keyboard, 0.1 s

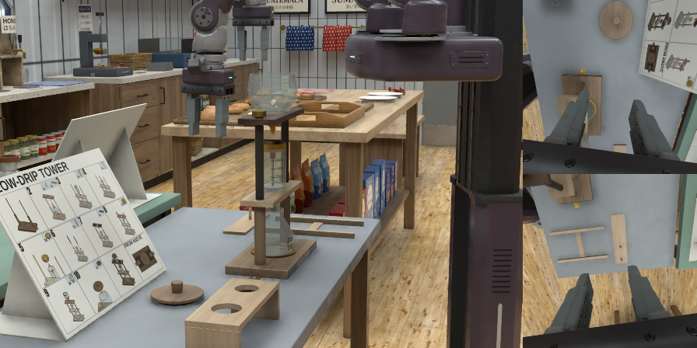R -20 80 2075, 0 100 0, -97 0 22, 44. L -109 210 1647, -3 100 1, -91 -4 42, 50. Base. Camera 527, 0 18 98, 100 1 0

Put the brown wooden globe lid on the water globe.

L> a6 f22 s12 q1 z6
